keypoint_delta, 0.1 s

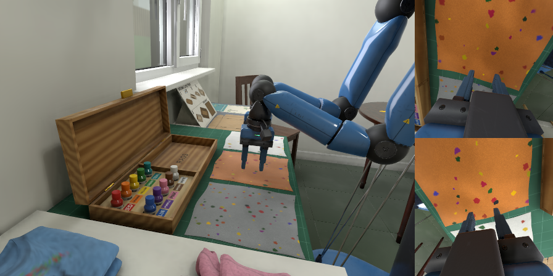R 193 342 929, -2 100 -1, -94 -2 33, 44. L 155 340 747, -2 100 3, 99 3 -13, 44. Base. Camera 391, 1 33 95, 100 -4 0

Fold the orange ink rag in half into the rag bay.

R500504496505499505503500495 L500506508503499492504500499 B500500500
